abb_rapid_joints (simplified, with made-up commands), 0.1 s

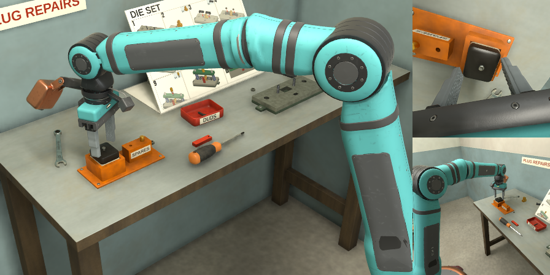R joints -33 14 91 0 75 -4, 680 398 80, 0 0 -100, -60 80 0, 61. Base. Camera -375 789 801, 71 -46 -54, -54 -84 0
MoveAbsJ [-32.8,14.3,90.6,0.0,74.8,-4.3], v10, fine, tool0;
g_MoveTo 60.9;
Set_base [0.0,0.0,0.0];

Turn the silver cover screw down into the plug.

MoveAbsJ [-32.7,14.4,90.6,0.0,74.9,-38.4], v10, fine, tool0;
g_MoveTo 20.9;
Set_base [0.0,0.1,0.0];
